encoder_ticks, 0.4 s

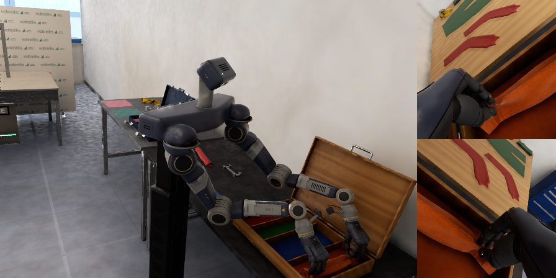R joints -48 39 28 63 -42 -70 48, 582 20 920, 2 4 -100, 93 -37 1, 1, tips 12 35 125, 23 49 125, 4 52 126, -13 47 122, -28 49 109. L joints 20 52 -34 44 49 -60 -35, 674 197 920, -2 -4 -100, -85 53 0, 0, tips 17 -37 125, 22 -52 126, 4 -49 126, -12 -47 122, -27 -49 109. Torso joints 687. Base. Camera 742 -1096 1799, -49 80 -35, 83 55 8
1500,2493,2364,2768,1565,1247,2600,1,12,35,125,23,49,125,4,52,126,-13,47,122,-28,49,109,2280,2637,1660,2547,2603,1370,1653,0,17,-37,125,22,-52,126,4,-49,126,-12,-47,122,-27,-49,109,687,0,0,2048

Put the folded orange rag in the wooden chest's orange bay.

1489,2481,2363,2771,1564,1249,2615,0,18,57,116,19,39,121,5,45,122,-13,47,122,-28,49,109,2295,2617,1658,2570,2598,1367,1650,0,17,-61,116,20,-39,121,5,-43,123,-12,-48,122,-27,-49,109,687,0,0,2048
